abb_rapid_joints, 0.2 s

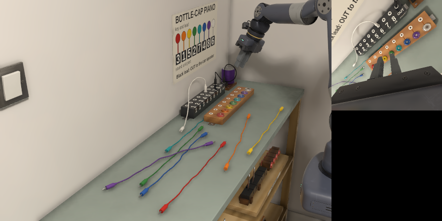R joints 36 26 72 18 67 -16, 519 -257 1011, 38 7 -92, -37 -90 -23, 20. Torso joints 398. Base. Camera 30 1211 1467, 46 -80 -40, -87 -49 -2
MoveAbsJ [36.2,26.2,71.7,18.1,67.1,-16.2], vmax, fine, tool0;
g_MoveTo 19.7;
Set_torso [397.8];
Set_base [0.0,0.0,0.0];

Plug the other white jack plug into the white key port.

MoveAbsJ [35.2,25.4,73.4,16.7,71.4,-7.2], vmax, fine, tool0;
Set_base [0.2,-0.2,0.0];
